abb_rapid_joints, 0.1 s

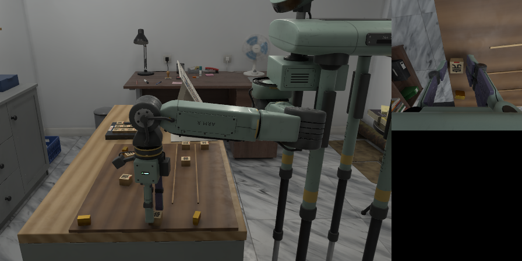R joints -94 101 83 93 79 96 5, 591 389 47, 0 0 -100, -10 -100 0, 42. Torso joints 609. Base. Camera 488 1073 508, -1 -94 -35, -100 1 0
MoveAbsJ [-94.4,100.5,83.1,93.5,79.3,96.3,5.2], vmax, fine, tool0;
g_MoveTo 41.8;
Set_torso [608.7];
Set_base [0.0,0.0,0.0];

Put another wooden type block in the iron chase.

MoveAbsJ [-94.5,100.2,83.3,93.7,79.6,96.0,5.1], vmax, fine, tool0;
g_MoveTo 21.1;
Set_base [0.0,-0.1,0.0];
